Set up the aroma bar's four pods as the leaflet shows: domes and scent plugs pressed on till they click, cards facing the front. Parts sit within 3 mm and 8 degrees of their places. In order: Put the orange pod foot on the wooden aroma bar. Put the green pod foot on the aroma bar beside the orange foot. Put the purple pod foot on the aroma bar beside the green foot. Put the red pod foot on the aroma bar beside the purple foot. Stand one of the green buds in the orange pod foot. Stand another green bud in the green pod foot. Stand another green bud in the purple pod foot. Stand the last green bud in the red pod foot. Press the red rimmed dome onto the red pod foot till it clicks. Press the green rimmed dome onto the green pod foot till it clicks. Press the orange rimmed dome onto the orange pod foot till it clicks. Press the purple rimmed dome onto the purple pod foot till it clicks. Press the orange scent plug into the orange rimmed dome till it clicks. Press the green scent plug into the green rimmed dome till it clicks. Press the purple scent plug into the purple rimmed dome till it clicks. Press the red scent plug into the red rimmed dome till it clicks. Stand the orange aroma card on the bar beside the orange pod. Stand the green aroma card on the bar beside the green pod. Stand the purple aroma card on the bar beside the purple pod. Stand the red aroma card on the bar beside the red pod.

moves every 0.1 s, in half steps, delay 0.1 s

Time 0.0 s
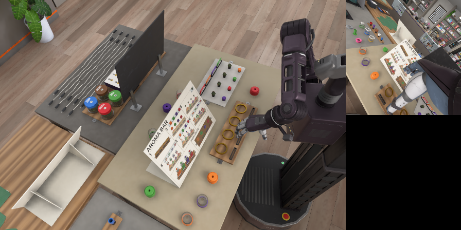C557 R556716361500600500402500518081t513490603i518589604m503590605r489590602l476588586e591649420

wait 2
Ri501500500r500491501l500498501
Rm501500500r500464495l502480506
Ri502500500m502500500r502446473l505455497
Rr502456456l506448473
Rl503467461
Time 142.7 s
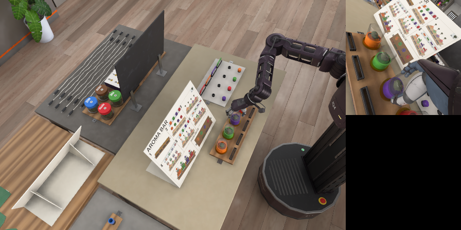C557 R559781426499600500400499498056t512505605i520573605m505573605r492533553l482533547e608723489

R503486499l500500501
R503462499r500501501l500500501e501474503
R506446516t500511500i500489500m500489500r500501501l500499502e510458516
R512444545t501513500i499494500m500494499r500501500l500500501
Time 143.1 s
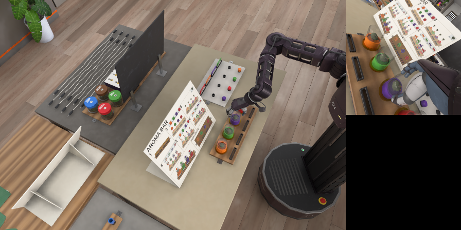C557 R560778426499600500400499498054t512506604i520573605m505573605r492533554l482533549e608721489

R521462578t500504500i500497500m500497500r500500501l500500501
R526486601t500503500i500496500m500496500
R527506608t501512498i500492499m500492499r500500499l501500500
R527512608t503530491i499483497m500484496r500500498l501500498
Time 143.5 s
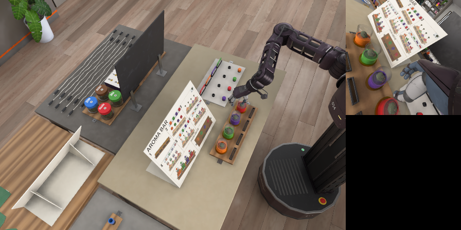C557 R563770441499600500400499498039t513514604i520566605m505566605r492534555l482533550e619716501

R527514608t500505499i500497499m500497499r500500499l501500500e593502557
R528514610t499490502i500504501m500504501r500500501l500500501
R528514610
R528514610
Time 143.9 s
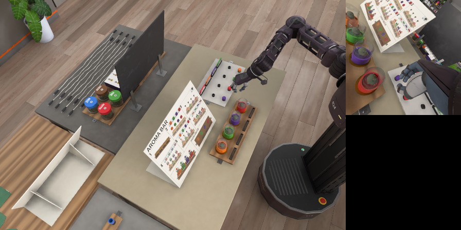C557 R567773464499600500400499498018t513527602i520558604m505558604r492534555l482533549e638717513

R527514612
R525514611
R526514609
R527514608
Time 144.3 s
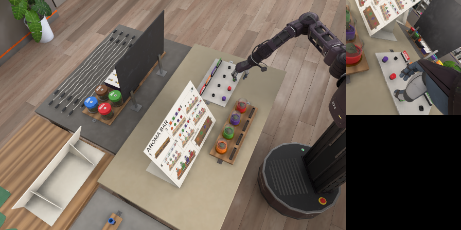C557 R572776487499600500400499498032t513517604i520562605m505562605r492534555l482533550e655718518

R527518608
R525526607e535506501
R520536585e515506501
R512542550e498506499
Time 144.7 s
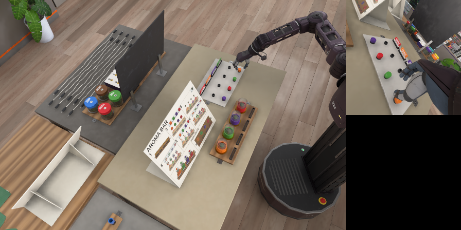C557 R577780510499600500400499498032t513517604i520562605m505562605r492534555l482533550e665718519

R506536520e492502498
R500518504e494502499
R498504499500500500500e496502500
hold
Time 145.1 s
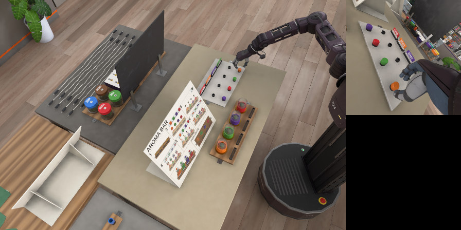C557 R579787517499600500400499498032t513517604i520562605m505562605r492534555l482533550e665719519

R501500498
hold
hold
R500510496t500504500i500498500m500499500
R500520496t501512498i500495499m500496499r500500498l500500498
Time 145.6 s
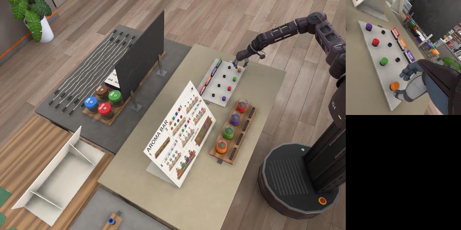C557 R579787517499600500400499498032t513517604i520562605m505562605r492534555l482533550e664719519

R499526497t500505500i500498500m500498500r500500499l500499500
R501522498t501512497i500494499m500494499r500500498l500500498
R501512498t499495501i500501501m500500501r500500501l500500501
Rt499494501i500501500
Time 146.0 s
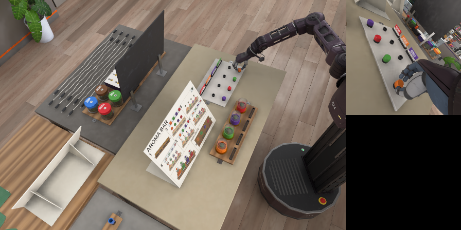C557 R579792517500600500400500498018t513526603i520557605m505557604r492534554l482533549e663720519

R499500497t499492501
Rt500503500i500495500m500496500
Ri500496500
Ri500496500m500495500
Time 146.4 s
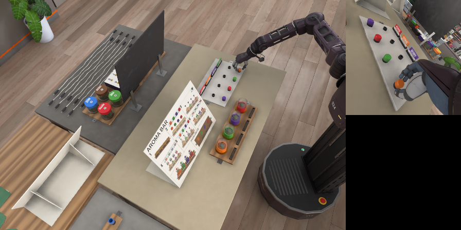C557 R579792517500600500400500498022t512522604i520556605m505557605r492534555l482533550e662720519

Rt500504500i500495500m500495500
Rt500499500i500499500m501500500
Rt501509497i500496498m500497498r500500499l501500499
Rt502519493i499492497m500493496r500500497l501500498
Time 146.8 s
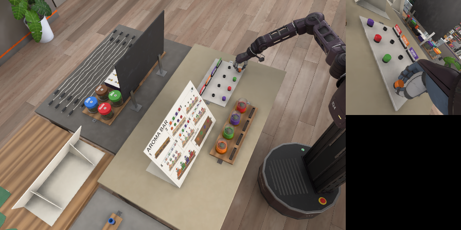C557 R579792517500600500400500498017t513524604i520554606m506554605r492534555l482533550e662720519

Rt503524490i498489496m499490495
Rt502522492m499490496l501500498
Ri498488496r500500498l500500498
Rm500490496r500500498
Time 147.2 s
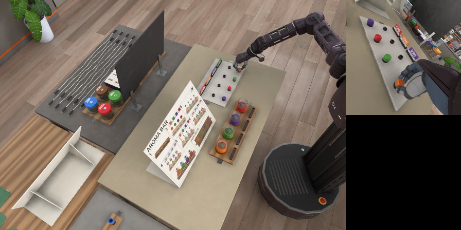C557 R579792517500600500400500498013t513527603i520554605m505553604r492534552l483533548e662720519

Rr500500498l500500498
Rr500500498
hold
R499486493r500500498l500501498
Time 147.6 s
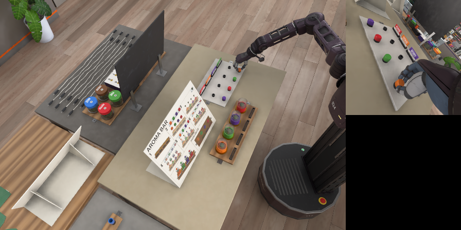C557 R579792517500600500400500498013t513528604i520553605m505553605r492534550l482533546e662720519

R496462485
R488446459
R476450425
R465462400r500501499l500501499
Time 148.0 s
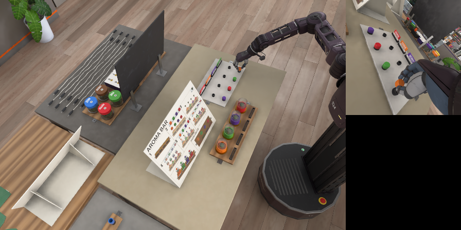C557 R577785512499600500400499498013t513527604i520553605m505553605r492533548l482534544e664719519

R462474389
R463480387
R463482387e430496489
R464482388r499501499e422492483
